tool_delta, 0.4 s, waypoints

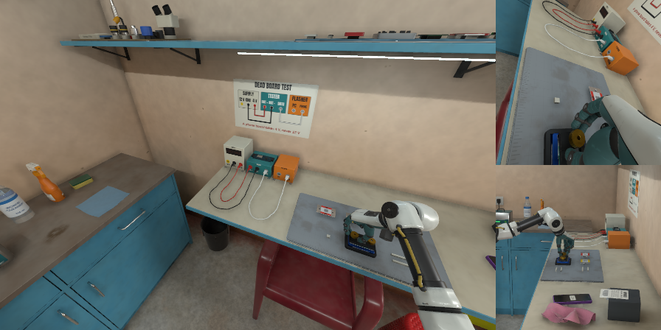R 391 604 423, 1 100 0, -56 1 83, 28, tips 15 25 124, 23 68 125, 7 68 125, -10 40 66, -22 39 60. Base. Camera 653, 0 56 83, 100 0 0

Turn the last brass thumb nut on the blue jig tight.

R498500499498501417499t500500500i500500500r500500500l500500500 B500500500
